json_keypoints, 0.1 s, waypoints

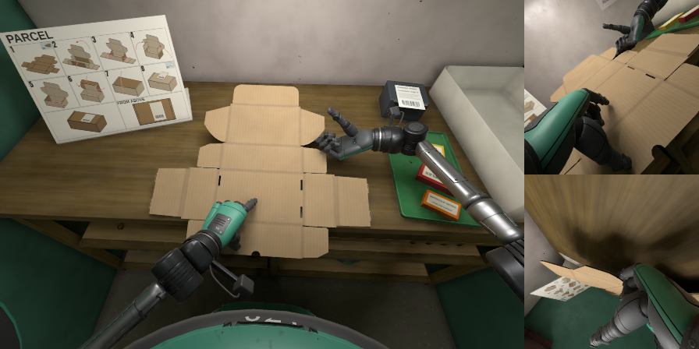R 568 -115 115, 16 91 38, 7 37 -93, 72, tips 15 -12 123, 15 105 124, 6 44 75, -10 40 66, -21 39 60. L 332 59 14, 33 -19 -92, -88 30 -38, 68, tips 15 8 123, 15 -106 124, 6 -44 75, -10 -40 66, -21 -39 60. Base. Head 3 50. Camera 107 4 540, 58 4 -82, 6 -100 0
{"right": {"points": [547.8, -224.6, 69.6, 564.5, -132.4, 157.3, 570.7, -98.3, 72.6], "thumb": [15.3, -12.1, 123.0], "index": [15.3, 105.1, 123.9], "middle": [6.2, 43.9, 74.6], "ring": [-10.0, 40.5, 66.0], "little": [-21.1, 38.9, 59.7]}, "left": {"points": [292.7, 82.4, 124.9, 293.6, 72.4, -2.6, 371.0, 45.8, 30.6], "thumb": [15.2, 8.4, 122.9], "index": [15.4, -106.1, 123.5], "middle": [6.1, -43.8, 74.6], "ring": [-10.1, -40.3, 66.3], "little": [-21.4, -38.8, 59.8]}, "base": [0.0, 0.0, 0.000], "head": [0.056, 0.879]}

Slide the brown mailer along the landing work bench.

{"right": {"points": [545.2, -223.6, 68.7, 563.6, -131.5, 156.3, 570.2, -97.7, 71.7], "thumb": [15.4, -12.0, 123.0], "index": [15.3, 105.1, 123.8], "middle": [6.4, 43.7, 75.2], "ring": [-10.3, 40.4, 66.6], "little": [-21.2, 38.7, 59.7]}, "left": {"points": [297.8, 82.8, 151.0, 298.6, 72.9, 23.4, 376.7, 46.0, 57.2], "thumb": [14.4, 10.2, 122.9], "index": [15.3, -107.0, 123.4], "middle": [5.9, -43.6, 75.1], "ring": [-9.9, -40.0, 66.6], "little": [-20.7, -37.8, 60.1]}, "base": [-0.2, 0.2, 0.001], "head": [0.064, 0.880]}
